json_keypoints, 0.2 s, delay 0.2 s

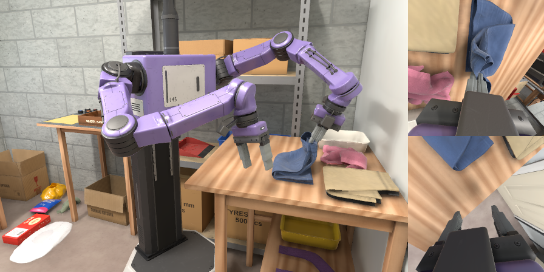R 507 -35 88, 22 13 -97, 97 -1 23, 70. L 531 248 101, -38 -8 -92, -80 -47 37, 4. Base. Camera 975 -654 393, -72 64 -28, 66 75 -1
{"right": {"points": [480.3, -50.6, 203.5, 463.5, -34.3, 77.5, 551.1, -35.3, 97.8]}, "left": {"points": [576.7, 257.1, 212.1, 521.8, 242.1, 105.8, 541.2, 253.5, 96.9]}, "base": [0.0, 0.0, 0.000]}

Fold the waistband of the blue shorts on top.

{"right": {"points": [480.4, -50.9, 203.4, 463.5, -34.5, 77.4, 551.2, -35.5, 97.7]}, "left": {"points": [600.4, 271.1, 162.5, 540.8, 252.6, 59.5, 556.4, 261.7, 50.8]}}
